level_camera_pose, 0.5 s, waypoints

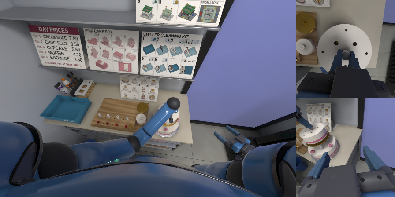R 483 649 197, -36 41 84, 92 0 40, 94. L 161 684 368, 8 95 32, 97 0 -26, 21. Base. Camera 940, 0 82 58, 100 0 0
R621662299464541584592500540094 L540671342508595532597500474021 B500500500

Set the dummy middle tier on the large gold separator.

L540674342508594532597500474000
